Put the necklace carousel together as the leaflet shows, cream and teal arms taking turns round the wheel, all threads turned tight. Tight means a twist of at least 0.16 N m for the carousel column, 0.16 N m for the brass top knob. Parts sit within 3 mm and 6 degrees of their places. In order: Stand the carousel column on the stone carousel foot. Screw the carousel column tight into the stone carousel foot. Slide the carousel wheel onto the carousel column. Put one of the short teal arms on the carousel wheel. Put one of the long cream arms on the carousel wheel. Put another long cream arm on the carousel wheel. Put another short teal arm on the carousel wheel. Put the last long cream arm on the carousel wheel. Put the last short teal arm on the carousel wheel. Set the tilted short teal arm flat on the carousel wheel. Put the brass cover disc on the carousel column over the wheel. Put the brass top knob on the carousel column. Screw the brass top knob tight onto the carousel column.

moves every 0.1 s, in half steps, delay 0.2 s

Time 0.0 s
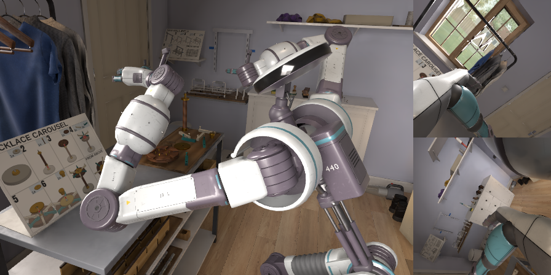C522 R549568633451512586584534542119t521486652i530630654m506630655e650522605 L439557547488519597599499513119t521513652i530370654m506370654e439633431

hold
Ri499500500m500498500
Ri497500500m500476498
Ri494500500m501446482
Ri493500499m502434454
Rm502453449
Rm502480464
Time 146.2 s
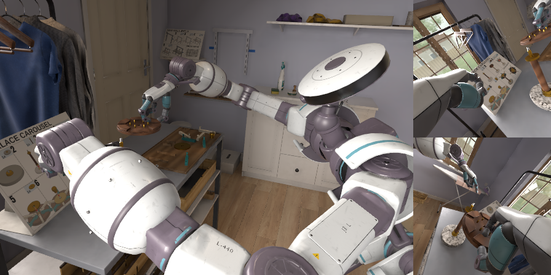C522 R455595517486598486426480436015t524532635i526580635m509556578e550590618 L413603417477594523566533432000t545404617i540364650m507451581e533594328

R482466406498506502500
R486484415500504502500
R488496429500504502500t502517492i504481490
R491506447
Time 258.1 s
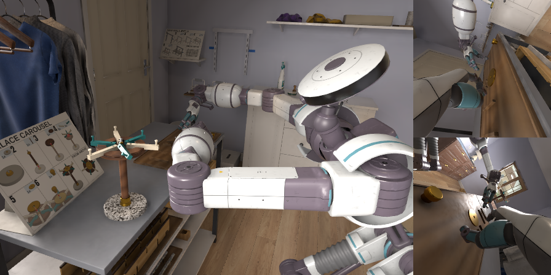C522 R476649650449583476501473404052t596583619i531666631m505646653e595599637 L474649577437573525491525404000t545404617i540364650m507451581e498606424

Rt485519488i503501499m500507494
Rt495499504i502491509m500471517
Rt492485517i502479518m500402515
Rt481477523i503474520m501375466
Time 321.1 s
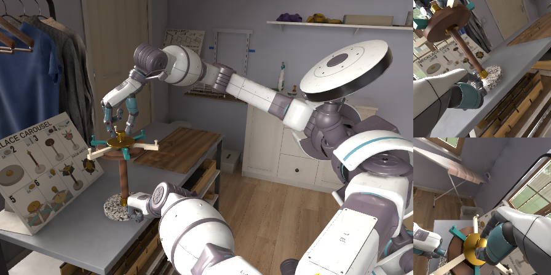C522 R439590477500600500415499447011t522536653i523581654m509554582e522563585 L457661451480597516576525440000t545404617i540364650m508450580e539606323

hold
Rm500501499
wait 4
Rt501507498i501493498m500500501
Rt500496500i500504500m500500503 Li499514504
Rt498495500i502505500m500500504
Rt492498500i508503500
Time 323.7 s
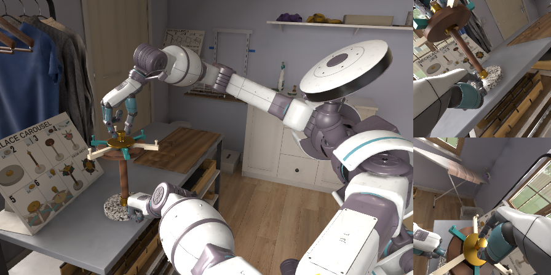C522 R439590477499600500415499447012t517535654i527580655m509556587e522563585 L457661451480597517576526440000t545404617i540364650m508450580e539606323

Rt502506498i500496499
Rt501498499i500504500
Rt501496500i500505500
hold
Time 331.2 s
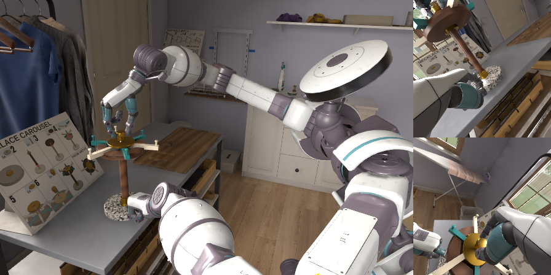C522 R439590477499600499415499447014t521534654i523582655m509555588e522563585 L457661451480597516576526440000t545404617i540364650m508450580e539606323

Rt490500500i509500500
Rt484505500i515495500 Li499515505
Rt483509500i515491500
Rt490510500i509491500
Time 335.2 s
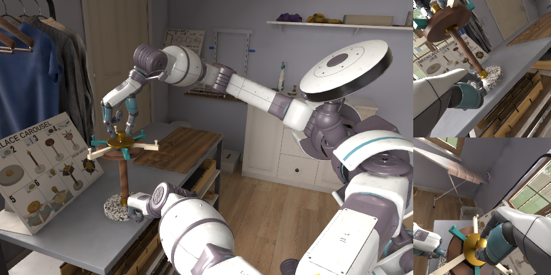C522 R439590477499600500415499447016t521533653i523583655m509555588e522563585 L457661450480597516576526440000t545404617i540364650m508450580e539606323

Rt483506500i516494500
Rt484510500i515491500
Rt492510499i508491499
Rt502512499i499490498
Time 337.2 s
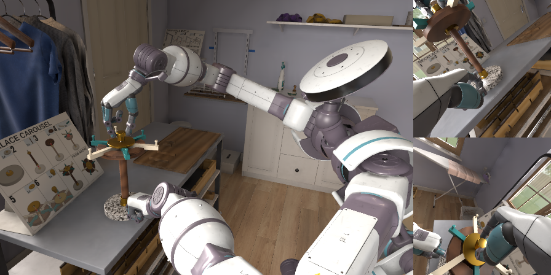C522 R439590477499600500415499447017t521533653i523584655m509555588e522563585 L457661450480597516576526440000t545404617i540364650m508450580e539606323

Rt483509500i516491500
Rt488510500i511491500
Rt498511500i502490499
Rt507513499i495489497
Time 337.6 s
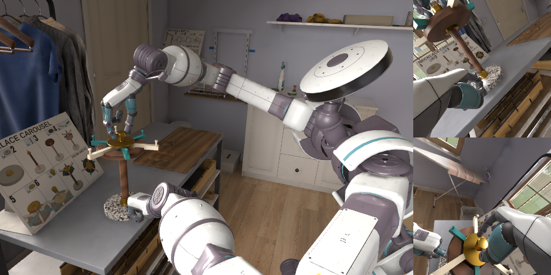C522 R439590477500600500415499447010t503537654i540579655m509555588e522563585 L457661450480597516576526440000t545404617i540364650m508450580e539606323

Rt511514499i493487497
Rt512509500i495493498
Li499514504
Rt513508499i495494497
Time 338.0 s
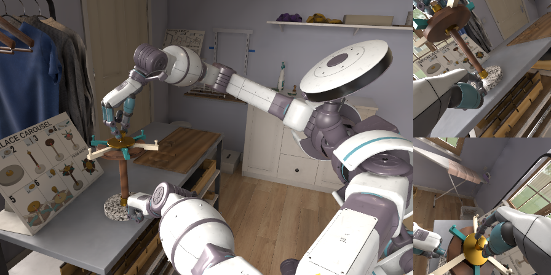C522 R439590477500600500415499447000t503543654i539572655m509555588e522563585 L457661450480597516576526440000t545404617i540364650m508450580e539606323

Rt514508498i494494497
Rt514509497i492494496
Rt515510497i492493497
Rt514512496i493491496
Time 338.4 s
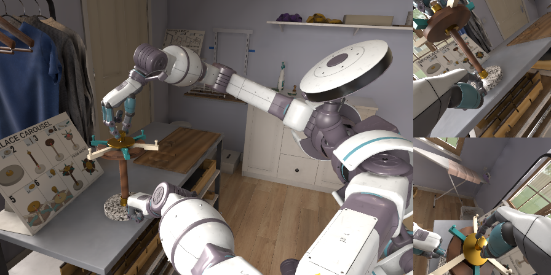C522 R439590477500600500415499447006t508539654i535576655m509555588e522563585 L457661451480597516576526440000t545404617i540364650m508450580e539606323

Rt513513496i494490497
Rt511514496
Rt504500499i497502500
Rt501497499i499505500
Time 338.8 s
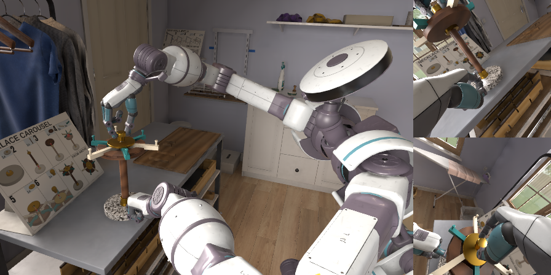C522 R439590477499600499415499447013t519535654i525580655m509555588e522564585 L457661451480597517576526440000t545404617i540364650m508450580e539606323

Rt499497500i500505500 Li499514503
Rt494498500i505502500
Rt487502500i512498500
Rt483508500i517493500 Li499516504
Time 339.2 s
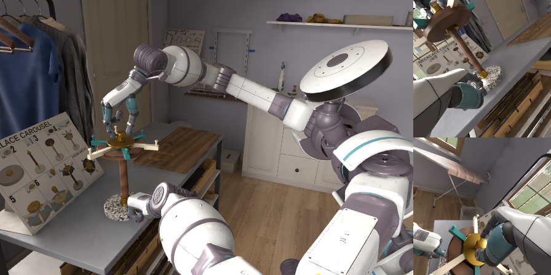C522 R439590477499600500415499447018t520532653i523585655m509555588e522563585 L457661450480597516576525440000t545404617i540364649m508450580e539606323

Rt485510500i514491500 Li499514505
Rt494510500i506491500
Rt504512499i497489498
Rt510513499i493487497 Li499515505
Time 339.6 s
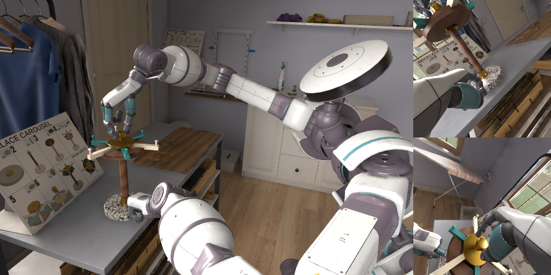C522 R439590477500600500415499447007t501539654i542577655m509555588e522563585 L457661451481597516576525440000t545404617i540364649m508450580e539606323

Rt512509500i494491498
Rt512508500i495493498
Rt513507499i495493497
Rt513508498i494493496
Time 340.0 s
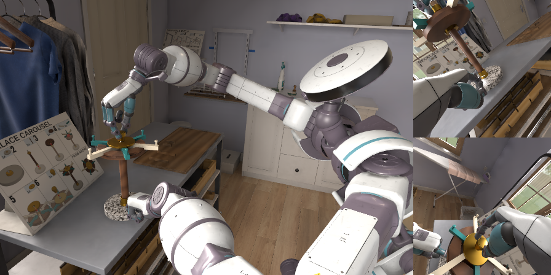C522 R439590477500600500415499447001t504543654i539572655m509555588e522563585 L457661451480597516576525440000t545404617i540364649m508450580e539606323

Rt514509497i493493496
Rt514510497i492493496
Rt515511497i493492497
Rt513513497i494490497
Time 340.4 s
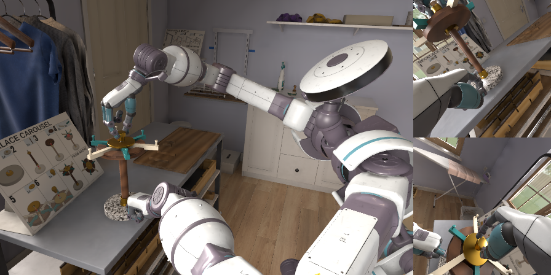C522 R439590477500600500415499447008t510538654i533577655m509555588e522563585 L457661451480597516576526440000t545404617i540364650m508450580e539606323

Rt512514496i496489497
Rt505500499i496501500
Rt502498499i498504500
Rt501496500i499505500
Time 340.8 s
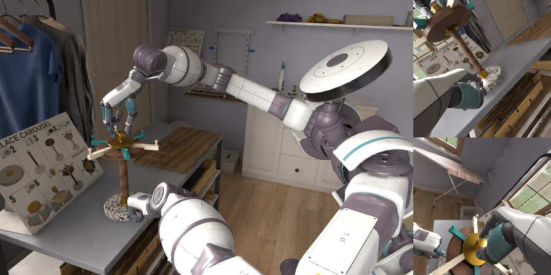C522 R438590477499600500415499447012t520535654i524580655m509555588e522563585 L457661451480597516576526440000t545404617i540364650m508450580e539606323

Rt498498500i503503500
R496504501t491500500i510500500
Rt484506500i516495500
Rt483510500i516491500
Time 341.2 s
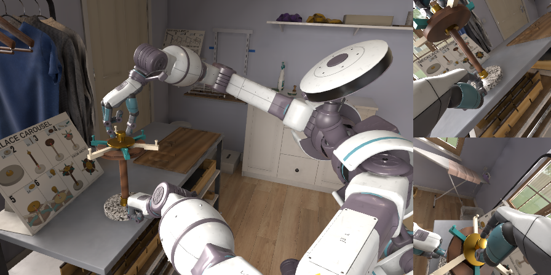C522 R439590477499600500415499447018t519532654i525585655m509555588e522563585 L457661450480597516576526440000t545404617i540364649m508450580e539606323

Rt490510499i509491499
Rt500511499i500490498
Rt508512499i494488497
Rt511513499i493488497
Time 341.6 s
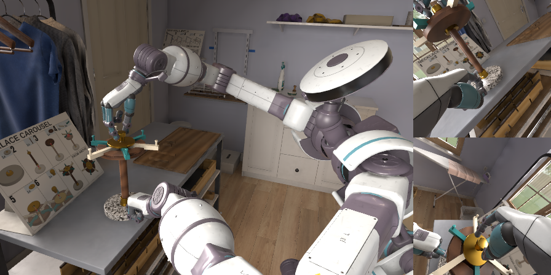C522 R439590477500600500415499447004t501541653i542576655m509555588e522564585 L457661450480597516576526440000t545404617i540364650m508450580e539606323

Rt512508500i495493498
Rt512507500i495493498
Rt512507499i494494497
Rt513508498i493494497
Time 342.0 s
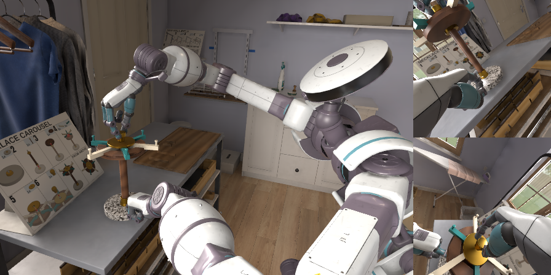C522 R439590477499600500415499447001t505543654i538572655m509555588e522563585 L457661450480597516576525440000t545404617i540364650m508450580e539606323

Rt515509497i493493496
Rt515510497i493492497
Rt514511497i493491497
Rt513513497i494490497
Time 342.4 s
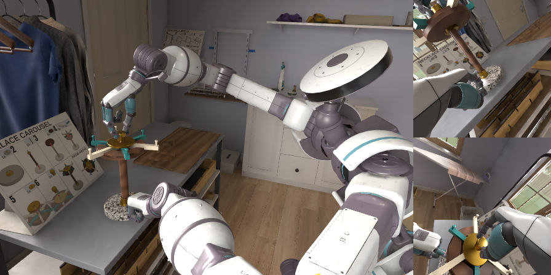C522 R439590477500600500415499447008t511538654i532578655m509555588e522564585 L457661451480597516576526440000t545404617i540364650m508450580e539606323

Rt511514496
Rt504500499i498503500
Rt501497499i499505500
Rt499497500i501505500 Li500514505
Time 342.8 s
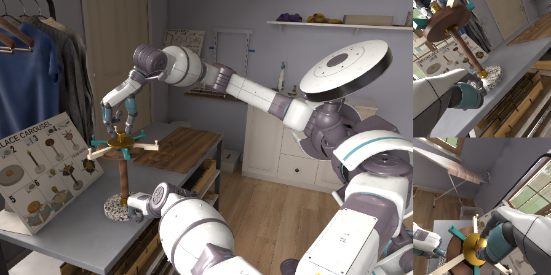C522 R438590477499600500415499447013t521535654i523580655m509555588e522564585 L457661451480597516576526440000t545404617i540364650m508450580e539606323

Rt494499500i507502500
Rt486503500i513497500
Rt482508500i516492500
Rt486510500i512490500 Li499513504
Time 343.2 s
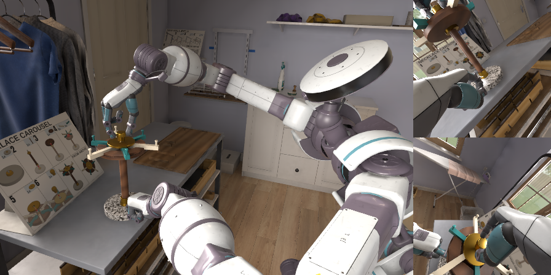C522 R439590477499600500415499447018t517532654i528585655m509555588e522564585 L457661450480597516576526440000t545404617i541364650m508450580e539606323

Rt496511499i504491499
Rt506512499i497489498
Rt511513499i493488497
Rt512508500i495492498
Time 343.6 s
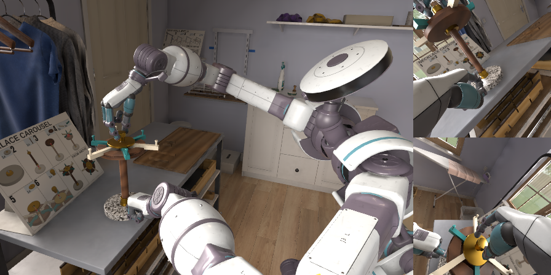C522 R439590477500600500415499447001t502543653i541574655m509555588e522564585 L457661450480597517576526440000t545404617i540364650m508450580e539606323

Rt512507500i495493498
Rt513507499i495493497
Rt513508498i493493496
Rt514509497i493493496
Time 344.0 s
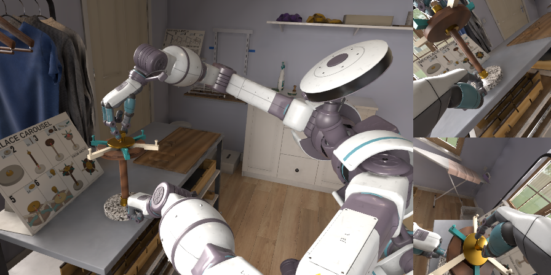C522 R439590477499600500415499447002t505542654i538573655m509555588e522564585 L457661450480597517576526440000t545404617i540364650m508450580e539606323

Rt514510497i492492496 Li499512503
Rt514511497i493491497
Rt514513497i494490497 Li499513503
Ri496489497
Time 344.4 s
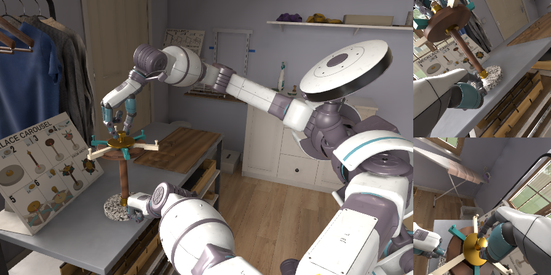C522 R438591477500600500415499447010t512537654i530578655m509555588e522564585 L457661450480597517576526440000t545404617i540364650m508450580e539606323

Rt505500499i497502500 Li499513504
Rt503498499i499504500 Li499514504
Rt501497499i500505500
Rt496498500i504503500 Li499514505
